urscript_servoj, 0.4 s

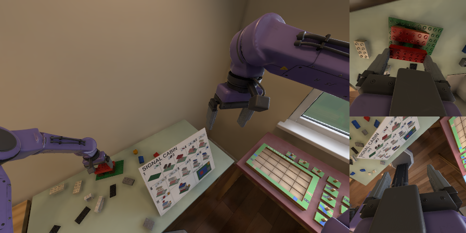R joints 152 50 65 110 -1 -127 101, 377 -195 519, 0 0 -100, 0 -100 0, 94. L joints 120 27 2 89 -19 -38 21, 508 382 87, -1 0 -100, 16 -99 0, 89. Torso joints 824. Base. Camera 135 -9 769, 75 -8 -65, -11 -99 0
servoj([2.6607, 0.8715, 1.1413, 1.9139, -0.0107, -2.2239, 1.7631]) # right
rq_move(0) # right
servoj([2.0988, 0.4661, 0.0321, 1.5507, -0.3252, -0.6571, 0.3612]) # left
rq_move(15) # left
set_torso([0.824])
set_base([0.000, 0.000, 0.0000])

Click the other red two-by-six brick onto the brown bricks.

servoj([2.6606, 0.8707, 1.1410, 1.9135, -0.0100, -2.2243, 1.7634]) # right
servoj([2.0867, 0.4737, 0.0385, 1.5268, -0.3224, -0.6614, 0.3519]) # left
rq_move(42) # left
set_base([0.000, 0.000, -0.0001])
